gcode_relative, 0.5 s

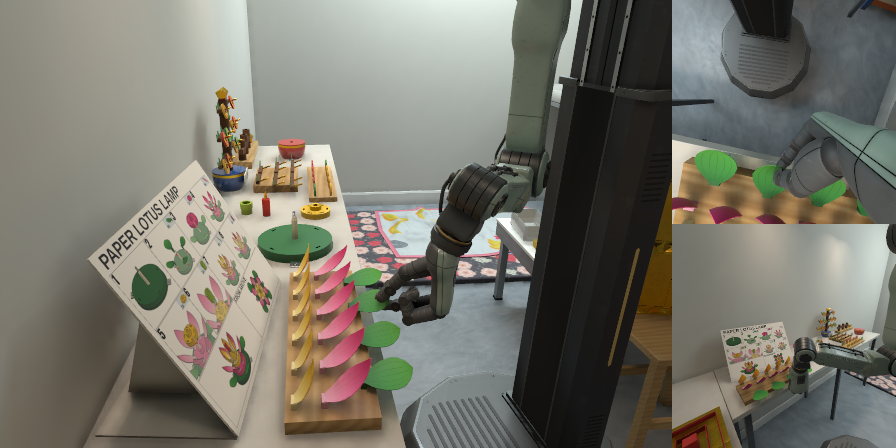R 388 142 49, 74 -43 -51, -44 27 -86, 0, tips 19 46 148, 22 64 150, 8 53 85, -13 48 76. Base. Camera 624 878 517, -18 -91 -38, -98 19 0

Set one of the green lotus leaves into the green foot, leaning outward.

G91 G1 X-5.4 Y0.6 Z30.8 A0.0 B0.0 C0.0 S0.4
M100 (middle) 0.0 0.1 -4.5
M100 (ring) 0.0 1.1 -3.8
